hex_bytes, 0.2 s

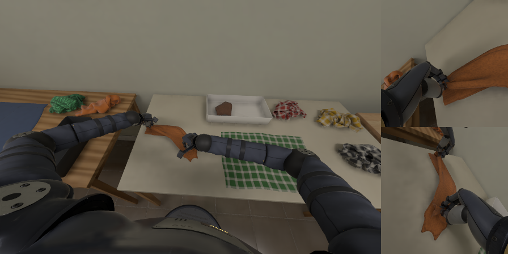R -12 630 342, 0 100 0, -52 0 85, 0, tips 17 49 121, 24 58 126, 5 51 123, -13 50 122, -27 52 110. L -256 640 503, 0 100 0, -4 0 -100, 0, tips 11 -50 120, 22 -57 126, 3 -60 126, -13 -52 122, -28 -54 109. Base. Head 12 52. Camera 1472, 0 79 62, 100 0 0

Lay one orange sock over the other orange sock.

7F581384A800800800FFF8008008008008008008008008008008008008008008008117F7823800800800FFF800800800800800800800800800800800800800800800800800800800800
